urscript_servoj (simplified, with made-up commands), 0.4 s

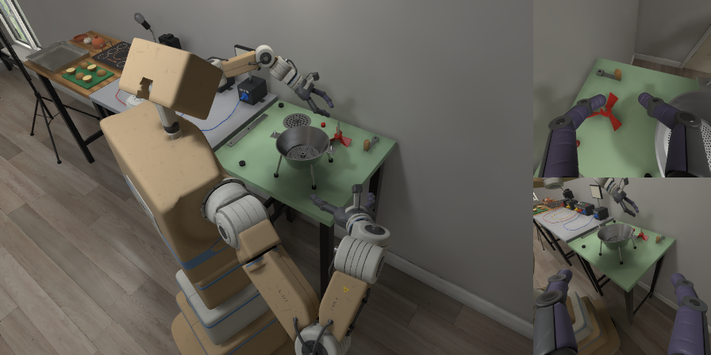R joints -5 57 55 134 -84 35 173, 301 -302 296, 44 80 -40, 84 -53 -12, 126, tips 0 -74 146, 0 74 147. L joints 83 22 -70 50 -55 8 150, 634 123 187, 44 -62 -65, -82 -58 0, 42, tips 0 29 146, 0 -29 146. Torso joints 527. Base. Camera -178 -775 1046, 35 62 -70, 81 -58 -10
right: servoj([-0.0835, 0.9918, 0.9655, 2.3348, -1.4638, 0.6064, 3.0147])
right: rq_move(0)
right: set_thumb([0.000, -0.074, 0.146])
right: set_index([0.000, 0.074, 0.147])
left: servoj([1.4468, 0.3887, -1.2199, 0.8748, -0.9623, 0.1450, 2.6137])
left: rq_move(170)
left: set_thumb([0.000, 0.029, 0.146])
left: set_index([0.000, -0.029, 0.146])
set_torso([0.527])
set_base([0.000, 0.000, 0.0000])

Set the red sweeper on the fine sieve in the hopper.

left: servoj([1.2529, 0.4152, -1.1371, 0.9866, -0.6961, -0.1097, 2.7081])
left: set_thumb([0.000, 0.030, 0.146])
left: set_index([0.000, -0.030, 0.146])
set_base([0.000, 0.000, -0.0005])
